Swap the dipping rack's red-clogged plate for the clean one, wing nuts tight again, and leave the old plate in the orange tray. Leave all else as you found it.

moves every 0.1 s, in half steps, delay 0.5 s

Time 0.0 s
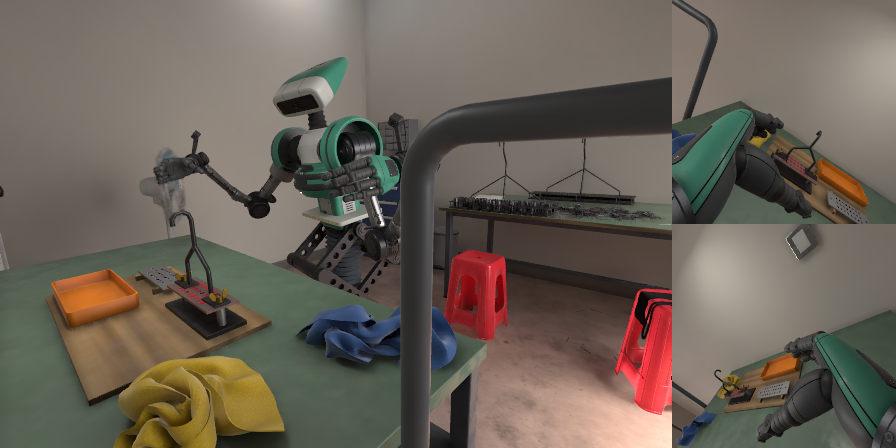C512 R382509520556524420420491441096t515488623i521606624m504606625r487607622l472604602e415554626 L498513418405530504509517598096t515512623i521394624m504394625r487393622l472396602e535567495

hold
B500503503
B501512511
B502524522
B502535532
B502545541
B502552547
R504498499 L504500499 B502556552
B502558554
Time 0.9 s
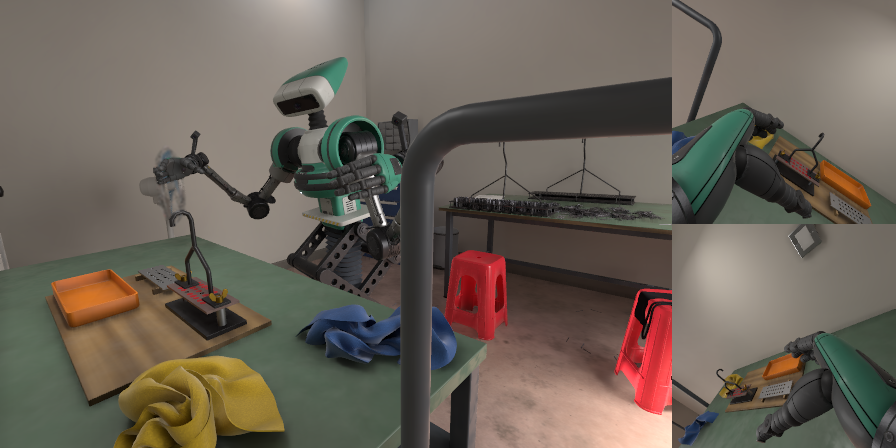C512 R383509516557524421421490440096t515488623i521606624m504606625r487607622l472604602e415554623 L502512416405531501507518598096t515512623i521394624m504394625r487393622l472396602e537567494

B502558553
B502554549
B502547544
B502538536
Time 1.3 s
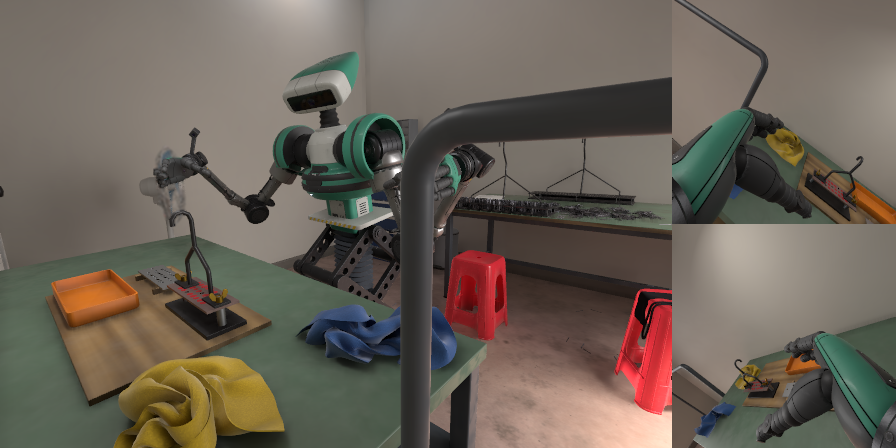C512 R401509485566524429429491430096t515488623i521606624m504606625r487607622l472604602e418554598 L530513400405530490495517598096t515512623i521394624m504394625r487393622l472396602e553567483

B501528525
B501516514
hold
hold
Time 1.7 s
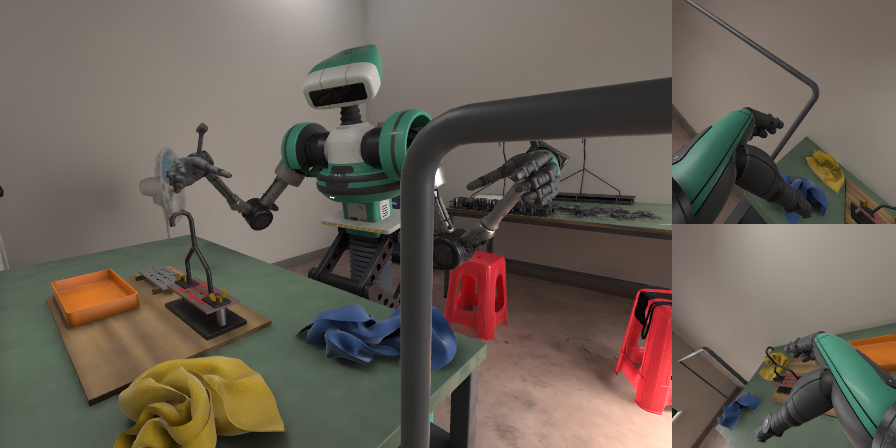C512 R427509451576524440440491421096t515488623i521606624m504606625r487607622l472604602e427554565 L567513386408530476481517597096t515512623i521394624m504394625r487393622l472396602e578567472

hold
hold
hold
hold
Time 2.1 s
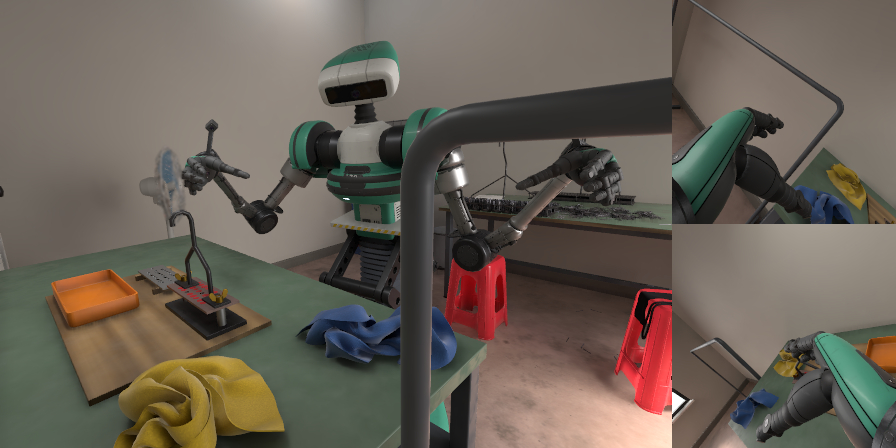C512 R440509438580525445445491417096t515488623i521606624m504606625r487607622l472604602e433554549 L584513382409530471475517595096t515512623i521394624m504394625r487393622l472396602e591567468

hold
hold
Lm500501500
Li498500500m500515500r500508501l500501501
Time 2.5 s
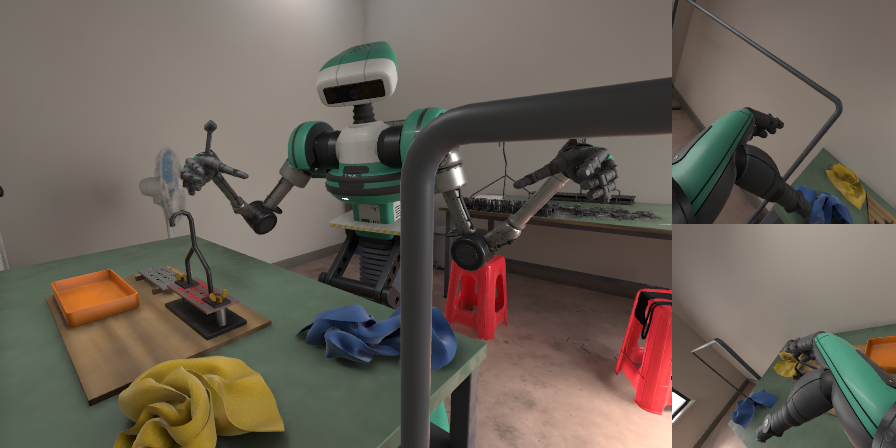C512 R439509438580524445445491417096t515488623i521606624m504606625r487607622l472604602e433554549 L583513382409530470475517595096t515512623i521394624m504394625r487393622l472396602e591567468

Li496500500m500547485r500538496l502520507
Li495500500m501555465r502563471l505552498
Lm502541453r502553450l507562471
Li498500500m502517465r502526452l505541452
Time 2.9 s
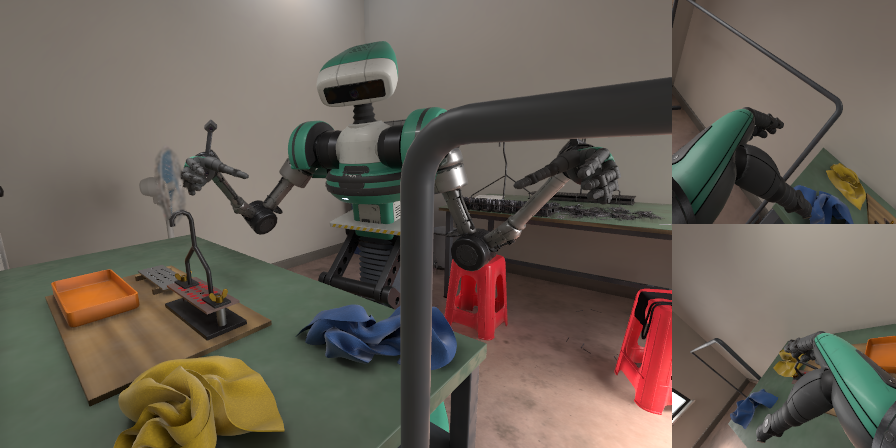C512 R438509438580524445445491417096t515488623i521606624m504606625r487607622l472604602e433554549 L583513382409530470475517595096t515512623i521394624m504394625r487393622l472396602e591567468

Lm501505483r501505473l502514462
Ll500500483
hold
Rm500499500 Lm500500499r500499499l500499498
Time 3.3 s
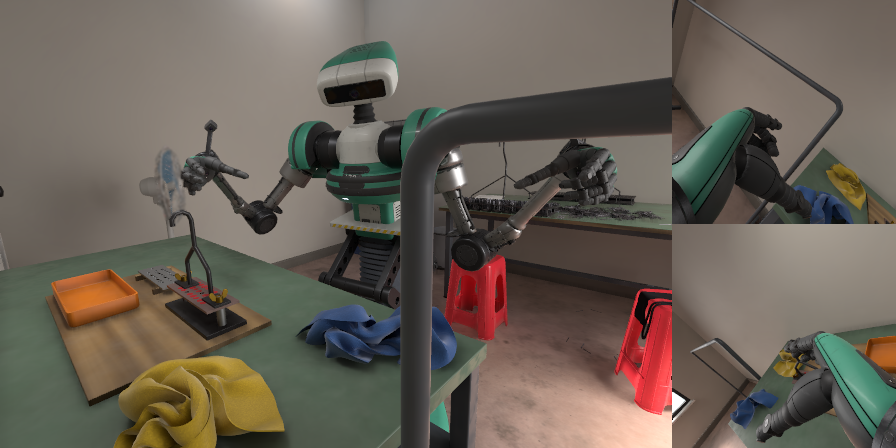C512 R439509438580524445445491417096t515488623i521606624m504606625r487607622l472604602e433554549 L583513382409530470475517595076t515512623i517395624m505447601r488447606l475435607e591567468

Ri498500500m500485500r500492501l500499501 Lr500499499l501499499
Ri496500500m500453485r500462496l502480507 Ll501499499
Ri495500500m501445465r502437471l505448498
Rm502459453r502447450l507438471
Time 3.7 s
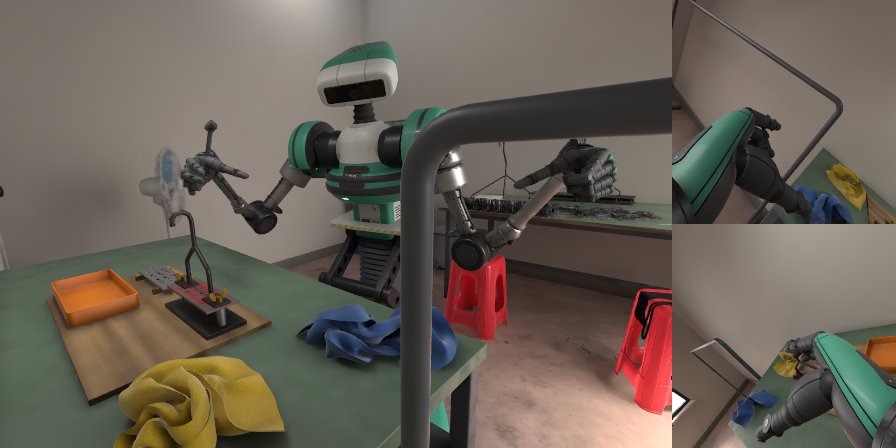C512 R439509438580524445445491417096t515488623i521606624m504606625r487607622l472604602e433554549 L583513382409530470475517595072t515512623i515395624m506457575r490461567l478462561e591567468

Ri498500500m502483464r502474452l505459452
Rm501495483r501496473l502486462
Rl500500483
Rm500499499
Rr500500499l500501498
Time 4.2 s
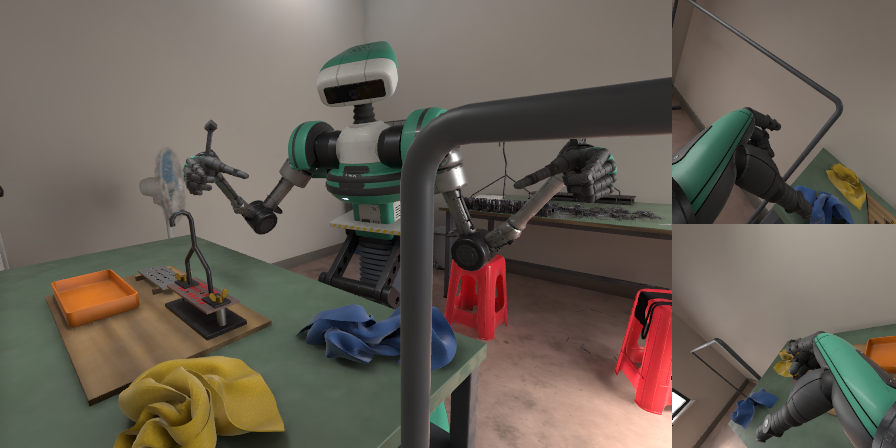C512 R439509438580524445445491417076t515488623i517605624m505553601r488552606l475565607e433554549 L583513382409530470475517595072t515512623i515394624m506456574r490460566l479461560e591567468

R503494501498500494500r500500499l501501499
R504484501498498486500l501501499e497498503
R509474501499496475500e491492505
R509464503498494465500e489490505
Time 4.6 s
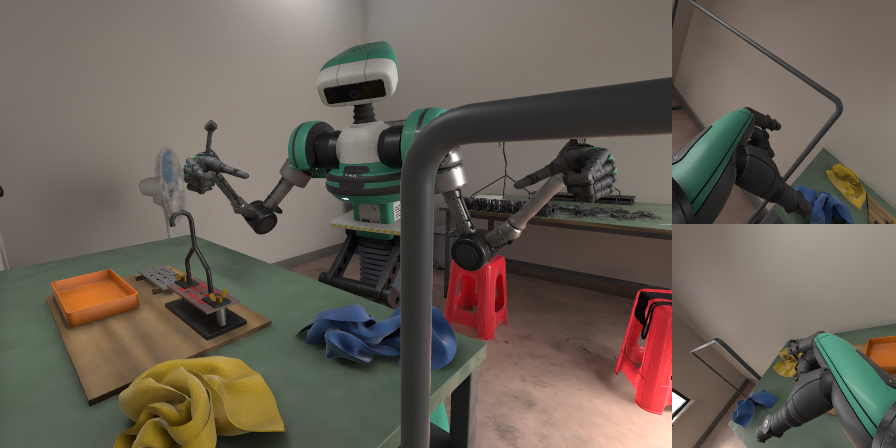C512 R439509438580524445445491417072t515488623i515605624m506544575r490540567l478538561e433554549 L583513382409530470475517595072t515512623i515394624m506456574r490460566l479461560e591567468

R512452505496494453500e492492507
R511444507499492442500e488490508
R505436509499488431500e486486509
R497430511501484422500e485484511
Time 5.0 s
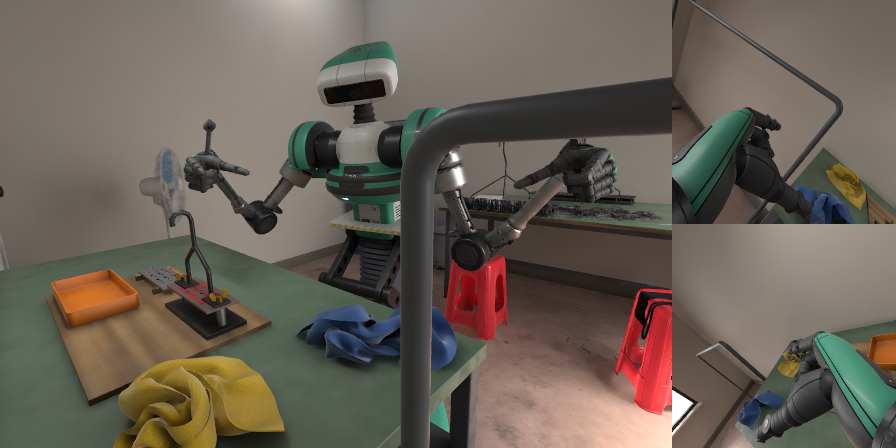C512 R439506438582518445445493417072t515488623i515605624m506543575r490540566l479539560e433554549 L583513382409530470475517595072t515512623i515394624m506456574r490460566l479461560e591567468

R487428512504482413500e485482513
R479428513507478401500e483482514
R466430511510476392500e484480515
R450440507515472386500e482478516
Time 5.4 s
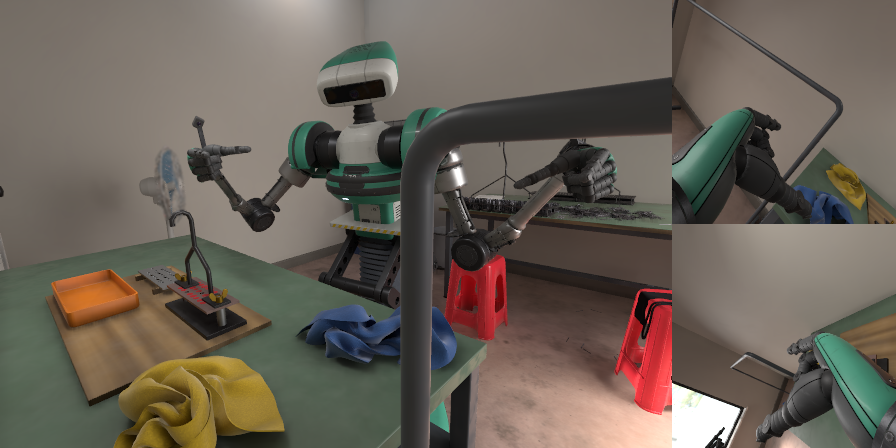C512 R442495440585487450451511414072t515488623i515605624m506543575r490540566l479539560e431552550 L583513382409530470475517595072t515512623i515394624m506456574r490460566l479461560e591567468

R437452505517470380500e483476518
R426470498519466373500e483476518
R420484493520466368500
R416506486522464363500
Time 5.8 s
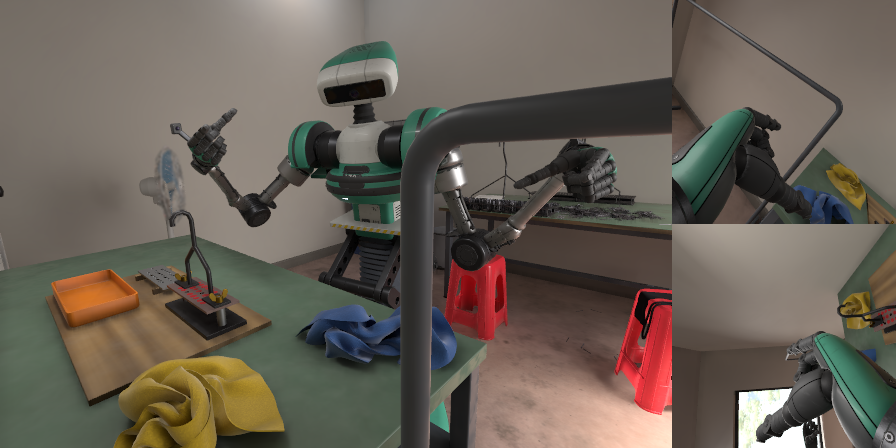C512 R438478442566437459481538410072t515488623i515606624m506543575r490540566l479539560e427548553 L583513382409530470475517595072t515512623i515394624m506456574r490460566l479461560e591567468

R417526484521464359500
R423540480519466358500
R436544476516470363500
R449548472513472368500
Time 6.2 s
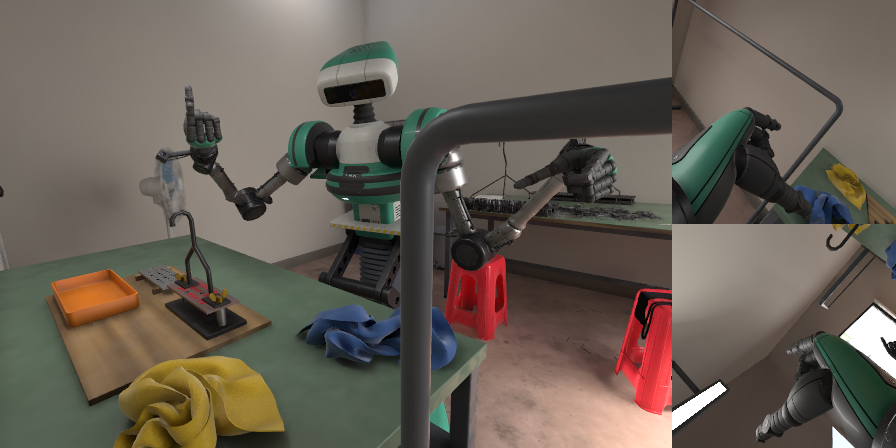C512 R422468443504410457540541418072t515488623i515606624m506543575r490540566l479539560e423542557 L583513382409530470475517595072t515512623i515394624m506456574r490460566l479461560e591567468

R466552473513474372500
R480558475514478376500
R493560479515482380500
R507560483515484386500e489480493
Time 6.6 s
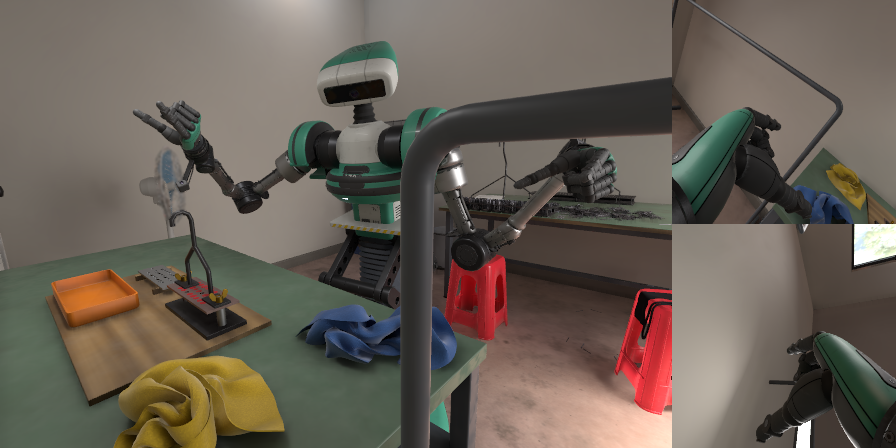C512 R403475438441449437577489437072t515488623i515606624m506543575r490540566l479539560e420537560 L583513382409530470475517595072t515512623i515394624m506456574r490460566l479461560e591567468

R519562486517488392500e490480495
R526568490523492399500e490482495
R533580492527494404500e491486492
R537586493530496413500e493488492
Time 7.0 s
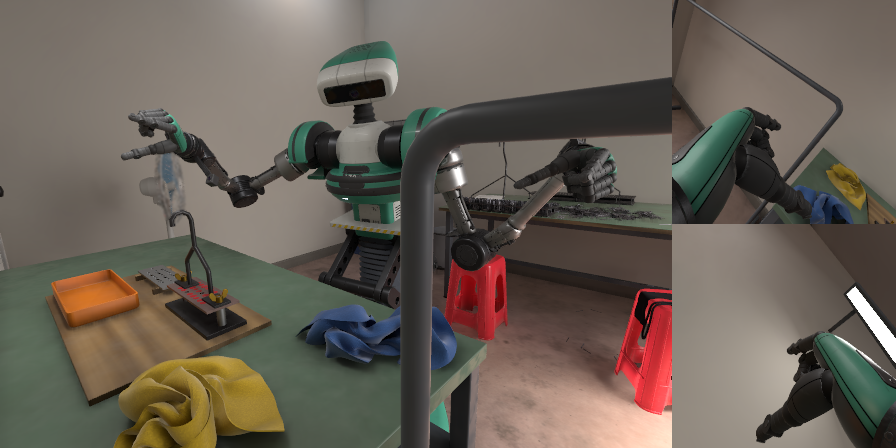C512 R396491431440524423543429444072t515488623i515606624m506543575r490540566l479539560e416530558 L583513382409530470475517595072t515512623i515394624m506456574r490460566l479461560e591567468

R541582496530500422500e495490491
R540570502529502432500e497492490
R537558505526502444500e498494492
R531544507522500457500e496494495
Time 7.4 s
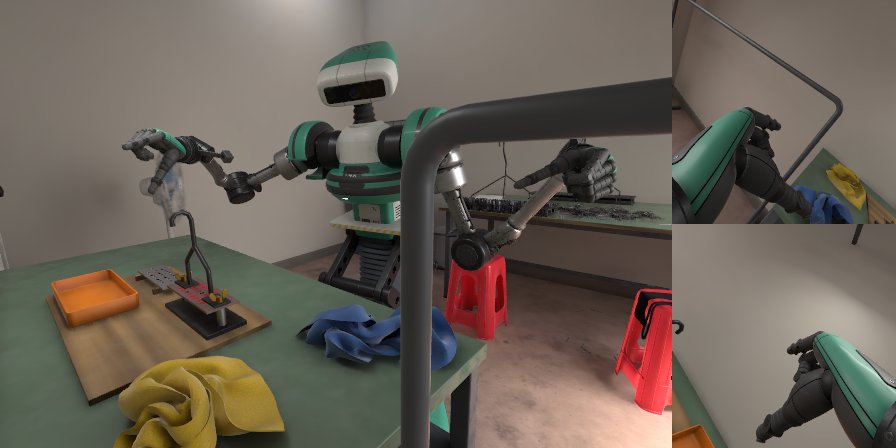C512 R403507429481566428490425434072t515488623i515606624m506543575r490540566l479539560e414527557 L583513382409530470475517595072t515512623i515394624m506456574r490460566l479461560e591567468

R523530506518500469500e496496495
R514520506512502479500e499498496
hold
R504502501501500497500
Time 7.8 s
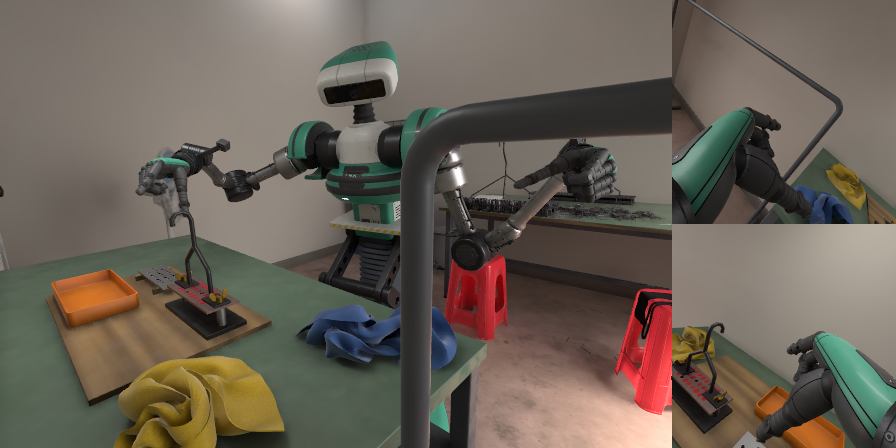C512 R411522429515580441460450423072t515488623i515606624m506543575r490540566l479539560e414526556 L583513382409530470475517595072t515512623i515394624m506456574r490460566l479461560e591567468

hold
R500500500
R498500501500500500500
R502506493t500505501i500496501 L480504498497506497500t500495501i500504501
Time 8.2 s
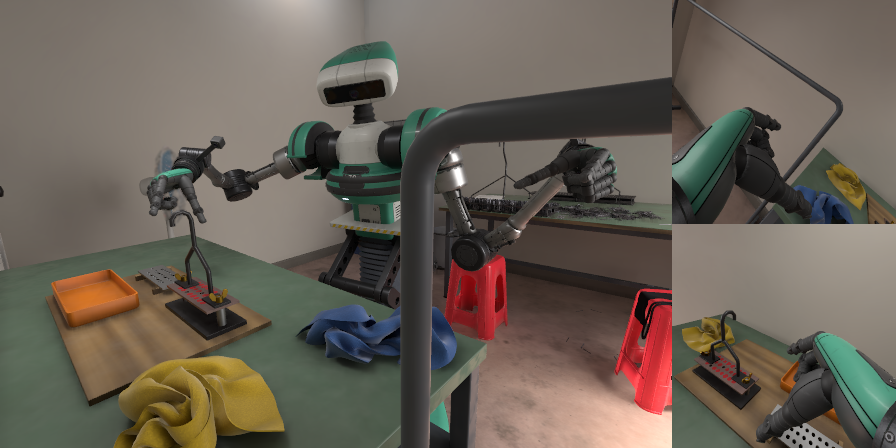C512 R416528430531581450451469419072t515488623i515606624m506543575r490540566l479539560e413525555 L583513382409530470475517595072t515512623i515394624m506456574r490460566l479461560e591567468

R509522474t500510502i500490502 L439510494493516492500t500490501i500510501
R514540456t500512501i500488501 L402518489491526486500t500488501i500512501
R518554444t500513500i500487500 L389520486491530484500t500487500i500513500
R519558446500500500500t500510500i500489500 L388520489488530483500t500488500i500513500
R519552454t500511500i500488500 L390520490488530483500t500487500i500513500
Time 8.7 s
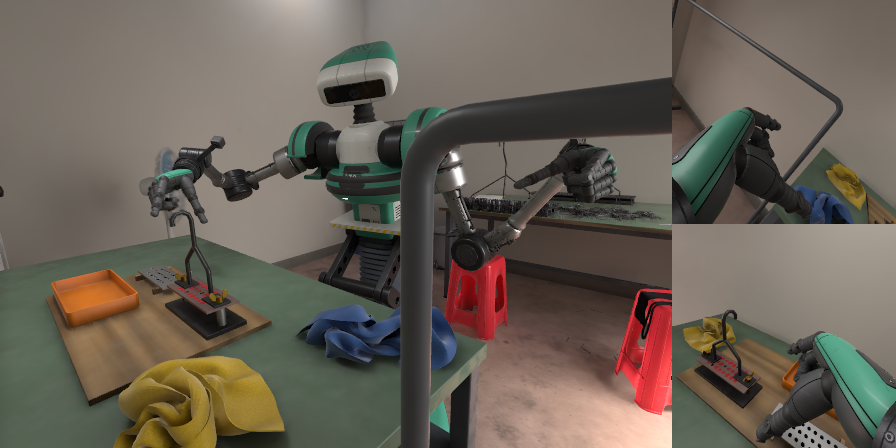C512 R416528430532581450451469419072t515488623i515606624m506543575r490540566l479539560e413525555 L583513382409530470475517595072t515512623i515394624m506456574r490460566l479461560e591567468

R516544464t500512500i500489500 L390520490489530485500t500494500i500505500
R516542470t500513499i500489499m500500499r500500499l500500499 L390520488489530485500t501478498i501520498m500500498r500500498l500500498
R512534477t500499500i500499500r500500499 L388520489488528483500t500498500i500503500m500501500r500501500l500501500
R507518487t499500500i499500500r500499500 L388520489488528483500t499498500i499501500m500500501r500500501
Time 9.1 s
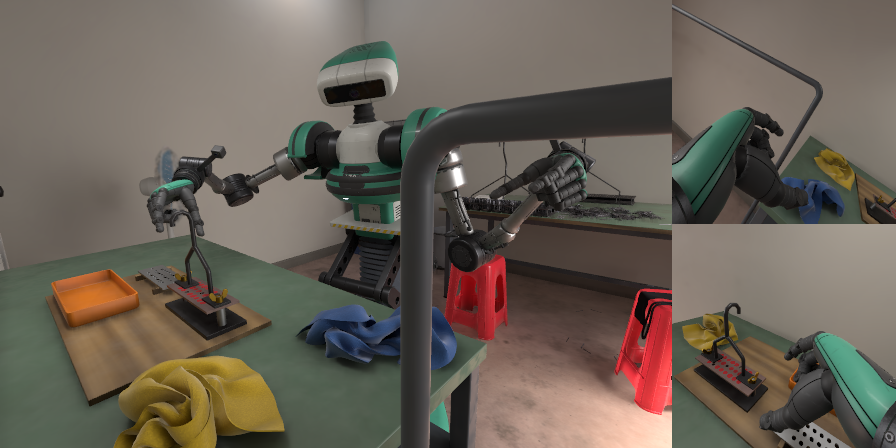C512 R419537421532581450451469418049t515503625i516590625m506543575r490540566l479539560e416531546 L563517381409538485495525597048t515497624i516410625m506456574r490460566l479461560e588567466

Rt501512498i501487498r500500499 L390518488489530485500t499505501i499494501m500500501r500500501l500500501e482488449
Rt502532492i503469491m500500497r500500497l500500498 L390518488489530485500
Rt500501500i500501500m500500501r500500501l500500501 L388520489488528483500
Rt499489502i499514503 L388520489488528483500
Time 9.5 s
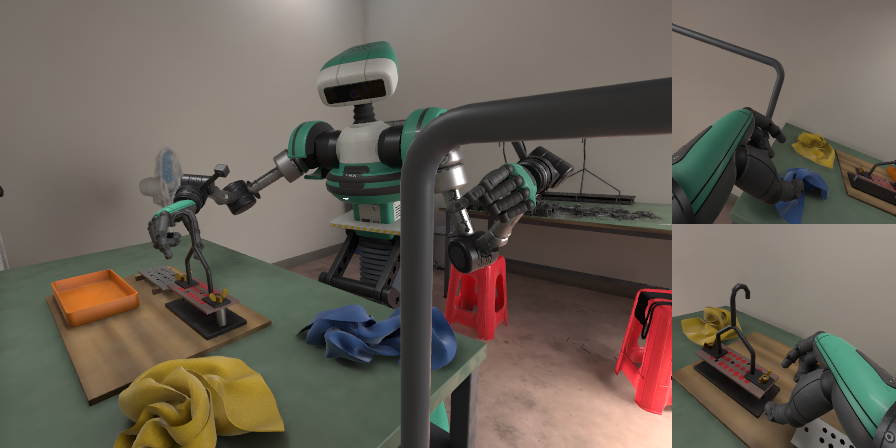C512 R423547414532581451451469418028t515517624i516576625m506543574r490540566l479539559e419536540 L540522379412548501519532593023t516480624i516428625m506456573r490460565l479461559e587566460

Rr500500502l500500501 L388520489489528485500
L388520489489528485500
L388520489488528483500
L388518489488530483500
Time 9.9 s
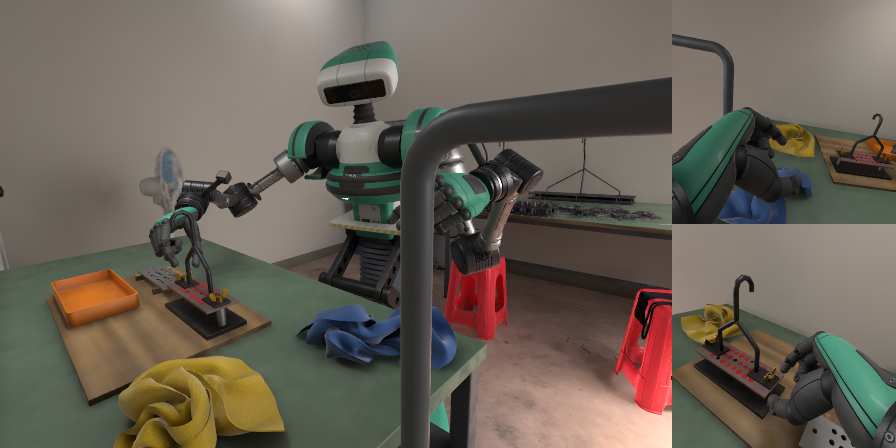C512 R423548412532581450451469418010t516528622i516563623m506543573r490540565l479539559e419536539 L520525377419557514539536585029t515484625i515423625m506457574r490460566l479461560e584564452

L388520491489528485500
L389524493490526487500
L399530498490522488500
L418536505491516492500
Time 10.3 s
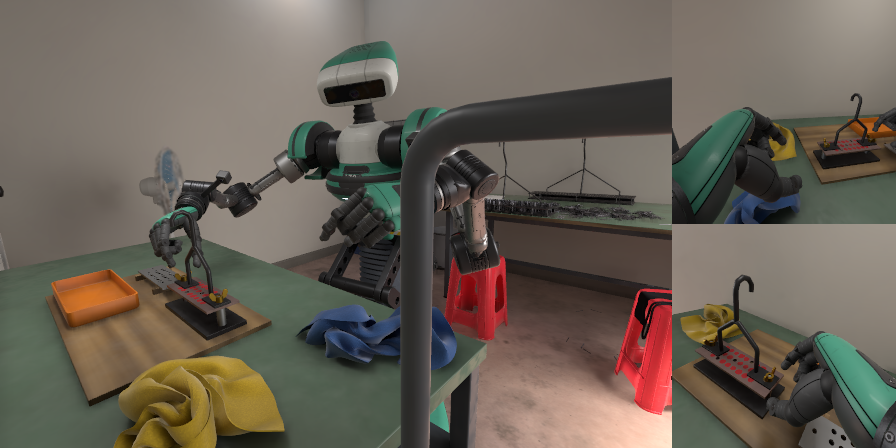C512 R423548413532581450451469419027t515518624i515576626m506543575r490540566l478539559e419536540 L494531375432569526563535569029t515484625i515423625m506457574r490460566l479461560e575556435

L438542511494508495500
L454546514
L468538512499500498500
L485520507
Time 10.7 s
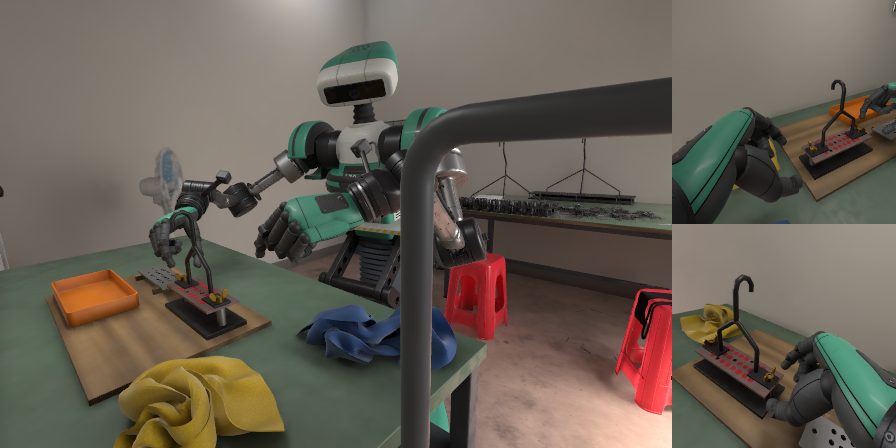C512 R423548412532581450451469419028t515517624i515576626m506543575r490540566l478539559e419536540 L471536374447578533579532552029t515484625i515423625m506457574r490460566l479461560e561547426

hold
hold
L500500500
L500500500
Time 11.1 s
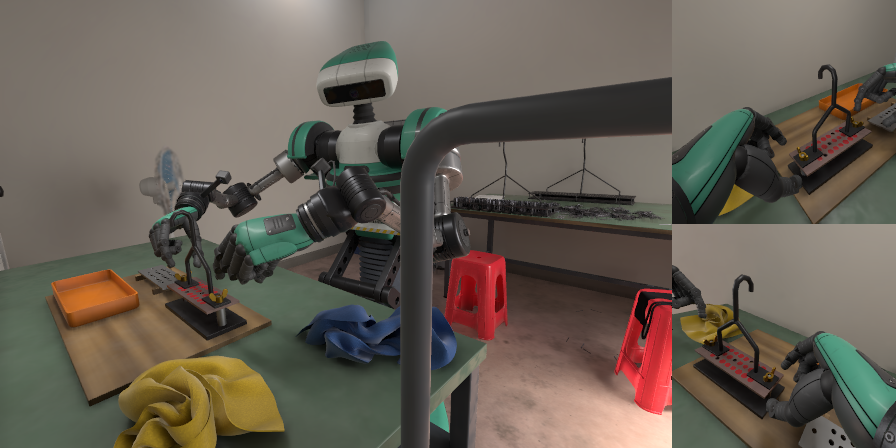C512 R423548413532581450451469418028t515517624i515576626m506543575r490540566l478539559e419536540 L459545376451580534583531546029t515484625i515423625m506457574r490460566l479461560e555547427

R503502501 L504504507
R509510503 L515512521498502501500
R513518507 L518524526
R510524505 L514532517
R501522497500502500500 L505528511e503516518
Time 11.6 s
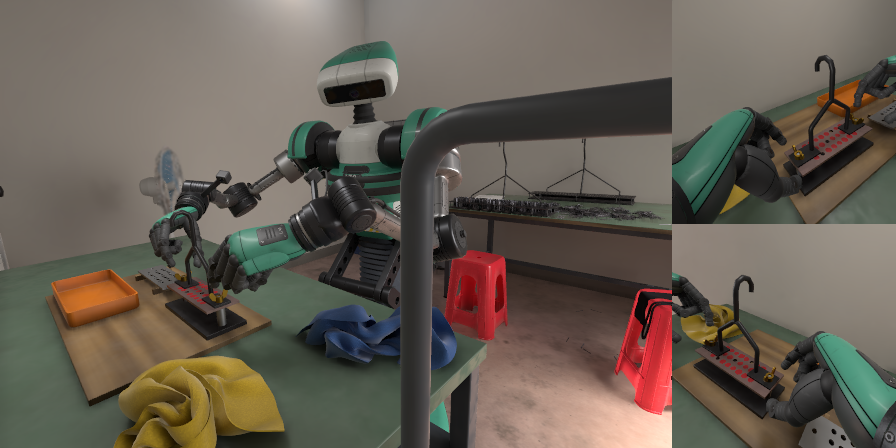C512 R423548413532581450451469418028t515517624i515576626m506543575r490540566l478539559e419536540 L458546377452581534583530546029t515484625i515423625m506457574r490460566l479461560e554548427

R498512486 L504516513
R498504480 L502504520
R504498478 L498498521
R511498480 L489498520
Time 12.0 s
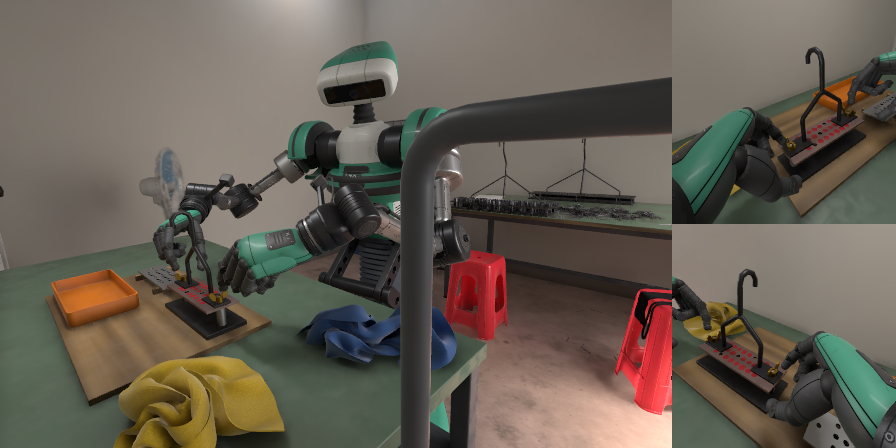C512 R425551413532581450451469418028t515517624i515576626m506543575r490540566l478539559e420537540 L461550380452581533583531545029t515484625i515423625m506457574r490460566l479461560e557551429

R520498483 L479498519
R528500489 L471500513
R534500500 L464500499
R534500515e500504513 L467500483
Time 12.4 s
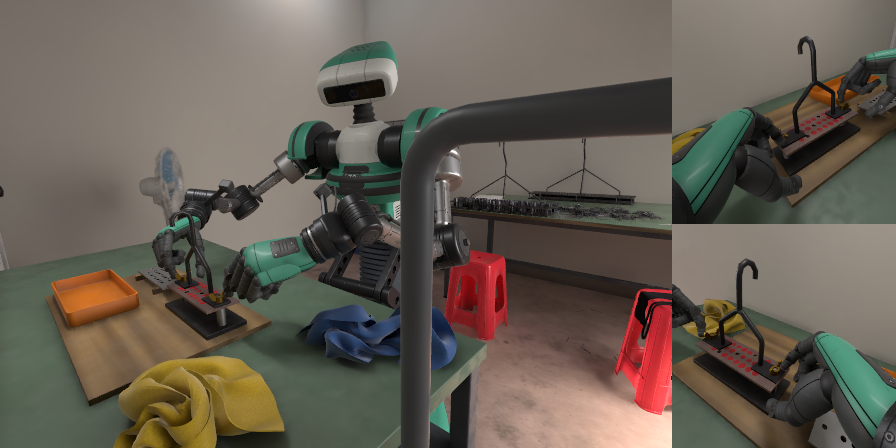C512 R424553410532581450450469419028t515517624i515576626m506543575r490540566l478539559e421538539 L461553383452581533583531546029t515484625i515423625m506457574r490460566l479461560e559554433

R523498528 L479498467
R507498536 L498498461
R490500537 L520498464
R475500529i499498499 L535500479
